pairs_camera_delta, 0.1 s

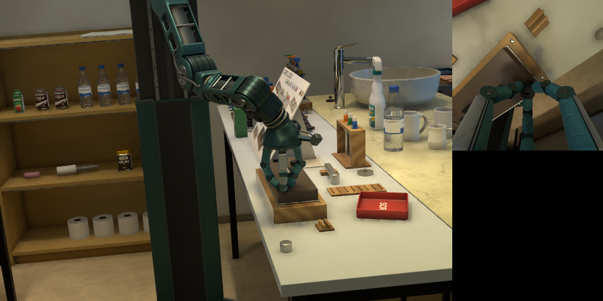R 140 80 1445, 6 96 27, -90 17 -39, 19, tips 0 -17 152, 15 8 151, -16 9 152. Base. Camera 1373, -7 -96 -26

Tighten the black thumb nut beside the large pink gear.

position x=+0 y=+0 z=+0 rotation rx=+1.6 ry=+28.8 rz=+8.1 grip=-15 thumb thumb_x=+0 thumb_y=+19 thumb_z=-9 index index_x=-20 index_y=-12 index_z=-13 middle middle_x=+22 middle_y=-12 middle_z=-13 | base forward=+0 left=+0 turn_left=+0.0
